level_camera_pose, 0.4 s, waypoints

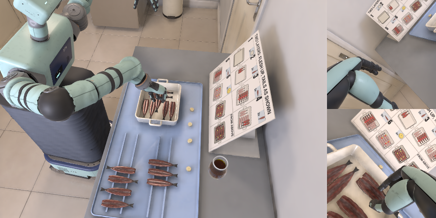R -24 760 597, 0 100 -1, 99 0 -13, 11, tips 13 23 105, 12 57 105, 5 36 59. L -87 603 1016, 0 100 0, -98 0 20, 81, tips 13 10 103, 18 -89 104, 3 -90 105. Base. Camera 827, 0 81 59, 100 0 0
R494690399500600499599500487011t500500500i500500500m500500500 L478651504500600500402500520081t500500500i500500500m500500500 B500500500

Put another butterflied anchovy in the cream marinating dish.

R494691399500600500599500487000t500503499i500497499
